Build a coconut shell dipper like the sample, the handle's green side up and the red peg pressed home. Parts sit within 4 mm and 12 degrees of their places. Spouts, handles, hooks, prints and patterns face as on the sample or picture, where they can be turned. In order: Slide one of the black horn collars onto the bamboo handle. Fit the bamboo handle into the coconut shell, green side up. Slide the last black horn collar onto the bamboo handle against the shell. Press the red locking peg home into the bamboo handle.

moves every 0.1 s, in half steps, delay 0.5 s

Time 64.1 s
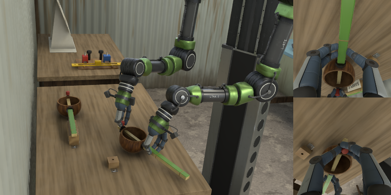C525 R487675567495599512533490594001t500492643i512504644m488516646e551626644 L520686538487599511430499429015t500517644i512485646m488485645e622625569

hold
R502498501
hold
Ri500495498m500482493 Lt500470484m500527485
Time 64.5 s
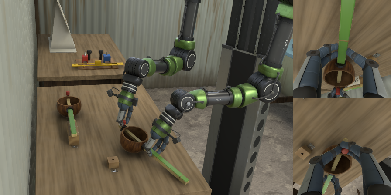C525 R488673566490598516533488594001t500492643i512504644m488516646e551626643 L520687537481597516430498429015t500517644i512485646m488485645e625626569

L501500502
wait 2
Rt500511495i500496498m500487495 Lt500477489i500520491m500521490
Rt500504498i500499499m500495498 Lt500492497i500507498m500508497
Rt500499500i500501500m500501500 Lt500501500i500499500m500499500
Rt500498500i500502500m500502500 Lt500502500i500498500m500498500
Rt500497500i500503500m500503500 Lt500503500i500497500m500497500
Rt500496500i500505500m500503500 L502500499t500504500i500497500m500497500
Rt500489501i500516501m500507499 L502500499t500508500i500492500m500492500
Rt500489502i500515502m500506500 Lt500506501
Rm500503500 Lt500504501m500495501
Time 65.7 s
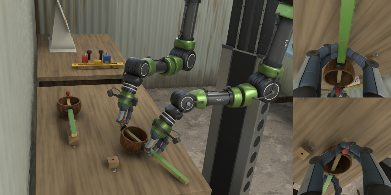C525 R488673566490598516533488594004t500491643i512505644m488518646e551626643 L520687537481597516430498429018t500518644i512483646m488483646e625626569

Rt500496501m500498500
Lt500501500
Li500499501m500499500
R502496501t500499500 L502496501
